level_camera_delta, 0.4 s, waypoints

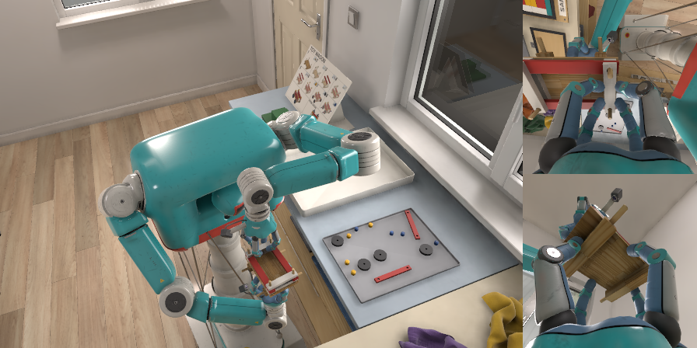R -32 901 591, 0 -100 1, 48 -1 -88, 93, tips 0 -53 123, 39 0 123, 0 53 123, -41 0 124. L -55 854 643, 1 100 -2, -96 1 28, 24, tips 0 19 123, 19 0 123, 0 -18 123, -19 0 123. Base. Camera 1203, -4 68 73, 100 6 0

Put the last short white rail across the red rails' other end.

R500499500500500500485t500540492i451505469m500445478r550505470 L506468501500500500516t500508500i508500500m500491500r491500500 B500500500
